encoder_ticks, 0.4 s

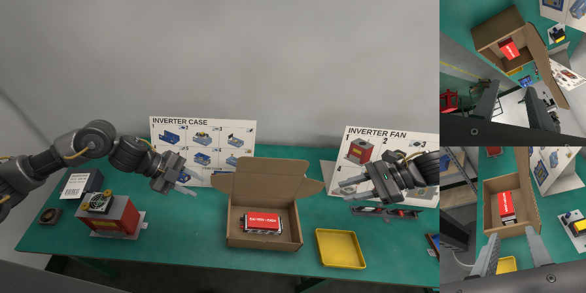R joints 64 53 -75 79 -66 34 -161, 512 -290 249, -9 76 -65, 99 12 0, 38. L joints 39 50 -49 119 -59 -2 16, 432 148 267, 9 -76 -64, 81 -31 49, 38. Torso joints 919. Base. Camera 127 16 812, 65 13 -75, 20 -98 0
2775,2648,1195,2947,1297,2432,216,38,2492,2619,1496,3400,1378,2030,2227,38,919,0,0,2048

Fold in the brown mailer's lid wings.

2789,2617,1178,2896,1291,2442,195,38,2490,2592,1515,3339,1354,2044,2639,38,919,0,0,2048
